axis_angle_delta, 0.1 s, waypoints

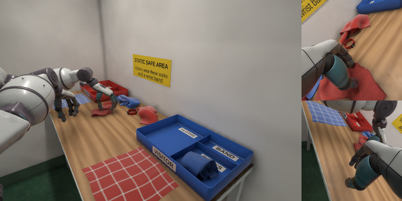R 469 -5 92, 0 0 -100, 73 68 0, 42, tips 21 26 153, 30 89 155, 6 89 155. L 716 100 39, -1 0 -100, -88 47 0, 47, tips 22 -24 153, 30 -91 155, 6 -92 154. Base. Camera 382 -884 477, 54 76 -36, 82 -57 1

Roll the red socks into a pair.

right position: 0.0 0.0 0.1; gripper: 4.2; thumb: 0.0 0.0 0.0; index: 0.0 0.1 0.0; middle: 0.0 -0.2 -0.1
left position: -0.6 0.2 -0.4; rotation: 0.02 -0.06 1.00 2.2; gripper: 4.8; thumb: 0.0 0.1 0.1; middle: 0.0 -0.1 0.0
base: 0.0 0.0 0.0
